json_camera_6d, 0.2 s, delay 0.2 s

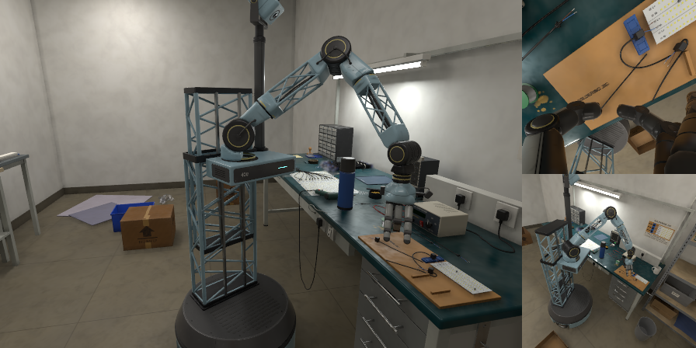R 495 196 1086, 1 97 25, -39 23 -89, 24, tips 0 -25 159, 30 125 157, 0 22 160, -30 120 161. Base. Camera 548, 0 -97 -25
{"arm": {"position": [0.495, 0.196, 1.086], "rotation": [0.920, 0.088, -0.383, -0.392, 0.233, -0.890], "gripper": 0.024, "thumb": [0.000, -0.025, 0.159], "index": [0.030, 0.125, 0.157], "middle": [0.000, 0.022, 0.160], "ring": [-0.030, 0.120, 0.161]}, "base": [0.000, 0.000, 0.000]}

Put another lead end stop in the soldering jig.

{"arm": {"position": [0.470, 0.190, 1.111], "rotation": [0.979, -0.053, 0.199, 0.206, 0.247, -0.947], "gripper": 0.024, "thumb": [0.000, -0.025, 0.159], "index": [0.030, 0.124, 0.157], "middle": [0.000, 0.023, 0.160], "ring": [-0.030, 0.124, 0.157]}, "base": [0.000, 0.000, 0.000]}
